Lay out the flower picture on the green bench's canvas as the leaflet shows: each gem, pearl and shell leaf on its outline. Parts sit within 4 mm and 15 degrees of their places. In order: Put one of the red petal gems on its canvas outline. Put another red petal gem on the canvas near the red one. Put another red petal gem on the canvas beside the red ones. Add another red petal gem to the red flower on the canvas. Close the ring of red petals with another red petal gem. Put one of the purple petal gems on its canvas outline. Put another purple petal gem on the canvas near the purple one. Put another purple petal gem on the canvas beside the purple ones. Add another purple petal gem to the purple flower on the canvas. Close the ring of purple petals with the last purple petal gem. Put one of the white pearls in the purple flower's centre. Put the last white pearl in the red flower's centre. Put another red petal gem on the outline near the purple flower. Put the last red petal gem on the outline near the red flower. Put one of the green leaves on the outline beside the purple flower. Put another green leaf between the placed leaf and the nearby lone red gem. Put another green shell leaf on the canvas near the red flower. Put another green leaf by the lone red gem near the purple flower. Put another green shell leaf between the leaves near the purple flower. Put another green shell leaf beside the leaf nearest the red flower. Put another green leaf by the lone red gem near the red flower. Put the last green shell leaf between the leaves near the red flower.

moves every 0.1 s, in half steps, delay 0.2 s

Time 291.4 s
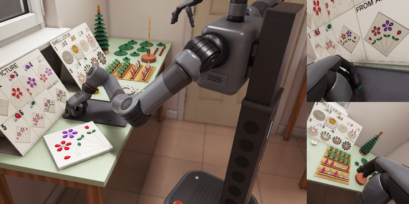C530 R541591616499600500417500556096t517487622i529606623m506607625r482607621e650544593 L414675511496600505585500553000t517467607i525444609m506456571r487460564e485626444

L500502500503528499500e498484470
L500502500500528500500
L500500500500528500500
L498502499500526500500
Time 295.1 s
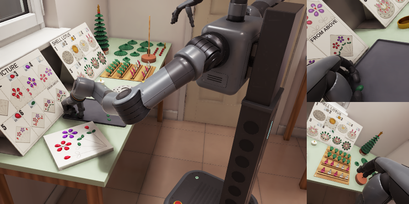C530 R541591616499600500417500556096t517487622i529606623m506607625r482607621e650544593 L413675511504600506583500444007t517470607i525438609m506456574r487460566e483607423

L500472500
L500462500501498498500
L500466500501496498500
L500480500503494499500
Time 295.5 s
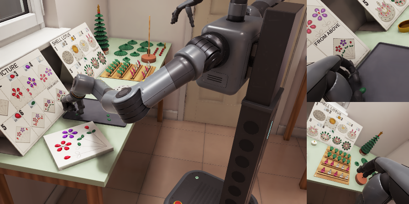C530 R541591616499600500417500556096t517487622i529606623m506607625r482607621e650544593 L413671511504600506583500444007t517470607i525438609m506456575r487460567e483605422

L503496499503494499500
hold
hold
L500500500501496498500
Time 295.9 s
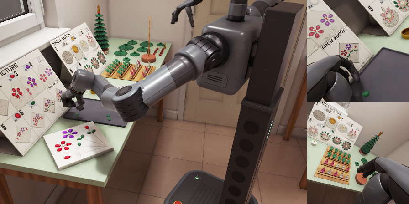C530 R541591616499600500417500556096t517487622i529606623m506607625r482607621e650544593 L413667511504600508585500447007t517470607i525438609m506456575r487460567e483604421

L500500500501494498500
L500500500503494499500
L501500498503492499500
L503500499503492499500
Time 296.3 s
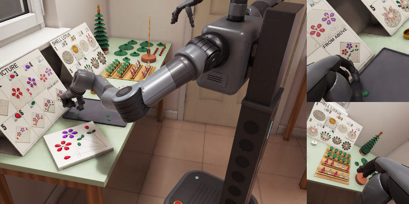C530 R541591616499600500417500556096t517487622i529606623m506607625r482607621e650544593 L413667511505600508586500450007t517470607i525438609m506456575r487460567e483604421

L503500499503492499500
L500504500503492499500e501500498
L500508500503494499500
L500514500503494499500
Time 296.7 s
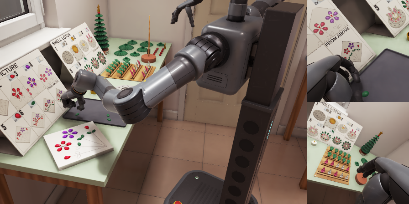C530 R541591616499600500417500556096t517487622i529606623m506607625r482607621e650544593 L413667511505599511589501455007t517470607i525438609m506456575r487460567e484605420

L503518499
hold
L500504500500498500500
hold
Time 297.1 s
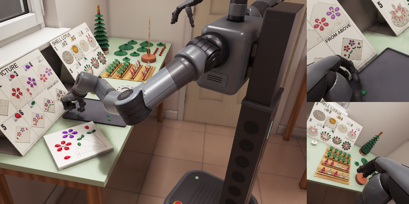C530 R541591616499600500417500556096t517487622i529606623m506607625r482607621e650544593 L414669511504599513591501458007t517470607i525438609m506456575r487460567e484607421

hold
L500512500
L500526500
L500526500
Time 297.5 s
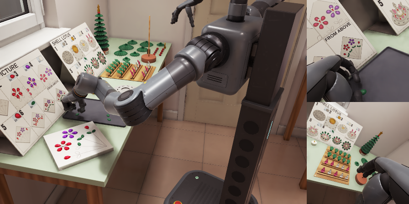C530 R541591616499600500417500556096t517487622i529606623m506607625r482607621e650544593 L414670511504599513591501459007t517470607i525438609m506456575r487460567e484607421

L501520498500498500500
L501512498
L500508500
hold
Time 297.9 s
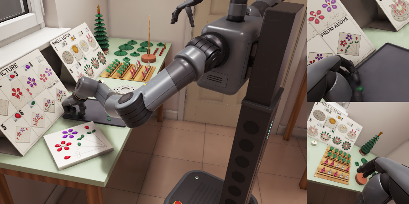C530 R541591616499600500417500556096t517487622i529606623m506607625r482607621e650544593 L414675511504599513591501460007t517470607i525438609m506456575r487460567e485610422

hold
L500502500
Lt501499501
Lt501498501i500503500
Lt500496501i499505500
Lt500496500
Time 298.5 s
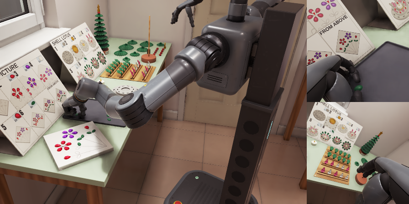C530 R541591616499600500417500556096t517487622i529606623m506607625r482607621e650544593 L414676511504599513592501460006t517470607i525438609m506456575r487460567e485610422

Li500505500
Lt500497500i499505500
Lt500497500i500505500
Lt500500499i500502498
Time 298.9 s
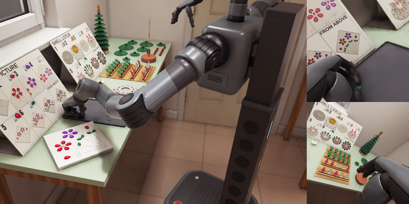C530 R541591616499600500417500556096t517487622i529606623m506607625r482607621e650544593 L414676511504599513592501460000t517466607i525444609m506456575r487460567e485610422

Lm500500498r500500498
Li500501498m500500497r500500497
hold
Lm500500498r500500498
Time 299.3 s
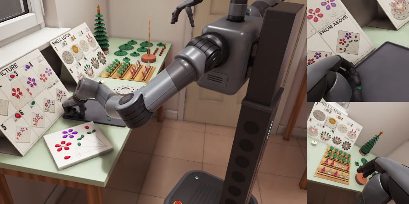C530 R541591616499600500417500556096t517487622i529606623m506607625r482607621e650544593 L414676511504599513592501460000t517467607i525444609m506456574r487460566e485610422

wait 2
L500512500
L500522500
L506524499
L508522498
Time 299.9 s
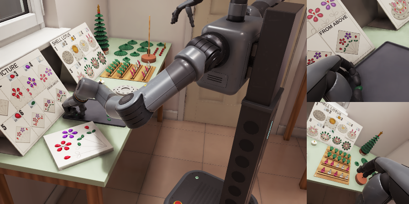C530 R541591616499600500417500556096t517487622i529606623m506607625r482607621e650544593 L414676511504599513592502460001t517467606i525445608m506456571r487460563e485611422

L511522498
L513522499
hold
hold
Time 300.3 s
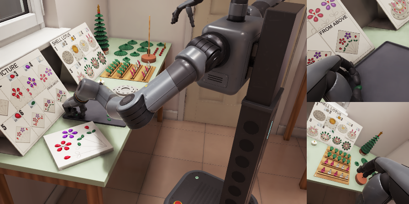C530 R541591616499600500417499556096t517487622i529606623m506607625r482607621e650544593 L414676511503599513592502460000t517466605i525443608m506456571r487460563e486611422

hold
hold
L507518497
L507514497
L506510499
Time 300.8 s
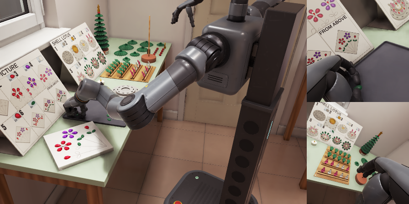C530 R541591616499600500417499556096t517487622i529606623m506607625r482607621e650544593 L415676511503599514592502460000t517466605i525443608m506456571r487460563e486611422

L504506498
L504502498
L503498499
L501494498
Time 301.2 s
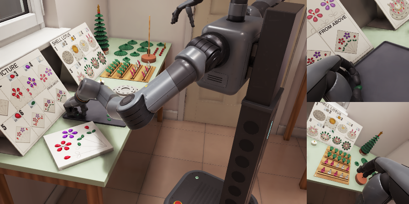C530 R541591616499600500417500556096t517487622i529606623m506607625r482607621e650544593 L415676511504599513592502460000t517466606i525443608m506456571r487460563e486611421

L500492500
L500494500t501498500i500502500m500500499r500499499
hold
L500498500
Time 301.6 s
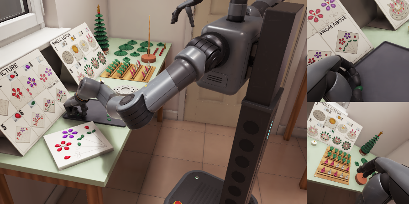C530 R541591616499600500417500556096t517487622i529606623m506607625r482607621e650544593 L416675511504599513592501460000t517467607i525444608m506456571r487460563e486610421

Lt500498500i500503499
L500498500
L500496500
L500494500
